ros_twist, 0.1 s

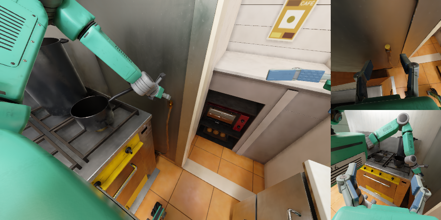R 381 -58 1276, -42 89 -15, 90 40 -16, 116. L 589 334 990, 71 0 -71, 1 -100 0, 67. Base. Head 30 42. Camera 116 43 1382, 64 37 -67, 50 -87 0

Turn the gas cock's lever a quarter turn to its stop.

right_twist: {linear: {x: 0.000, y: -0.003, z: 0.000}, angular: {x: 0.00, y: 0.00, z: 0.00}}
right_gripper: {position: 0.116}
left_twist: {linear: {x: 0.009, y: -0.005, z: -0.015}, angular: {x: 0.00, y: 0.00, z: 0.00}}
left_gripper: {position: 0.061}
cmd_vel: {linear: {x: 0.000, y: 0.000}, angular: {z: 0.00}}
head: {pan: 0.00, tilt: 0.00}
